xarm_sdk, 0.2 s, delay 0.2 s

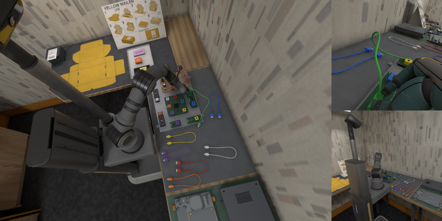R 462 230 41, 57 -6 -82, 6 -99 11, 4, tips 15 27 104, 13 50 107, 5 38 52. Base. Camera 307 -238 903, -2 41 -91, 97 -22 -12
arm.set_servo_cartesian([462.4, 230.2, 40.8, 172.2, -34.4, 8.1])
arm.set_gripper_position(38)
arm.move_thumb(15.1, 27.5, 104.0)
arm.move_index(12.9, 49.9, 107.0)
arm.move_middle(5.4, 37.5, 52.3)
base.move(0.0, 0.0, 0.0)

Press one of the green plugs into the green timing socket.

arm.set_servo_cartesian([445.8, 231.6, 57.8, 172.2, -34.3, 8.1])
arm.set_gripper_position(100)
arm.move_thumb(14.5, 21.0, 103.6)
arm.move_index(13.1, 56.4, 105.5)
arm.move_middle(5.4, 37.0, 54.3)
base.move(-0.1, 0.0, 0.0)
